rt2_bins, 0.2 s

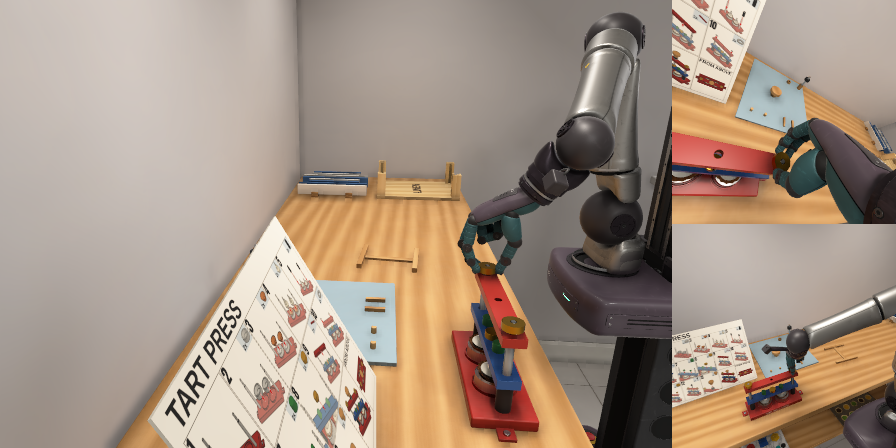R 360 268 155, 0 0 -100, 94 -35 0, 19, tips 13 30 124, 25 64 125, 5 65 125, -10 43 56, -22 42 51. Base. Camera 540 1051 488, 8 -94 -32, -100 -9 0

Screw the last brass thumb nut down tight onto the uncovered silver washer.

0 129 128 128 128 128 85 243 128 128 128 128 128 128 128 128 128 128 128 128 128 128 128 128 128 128
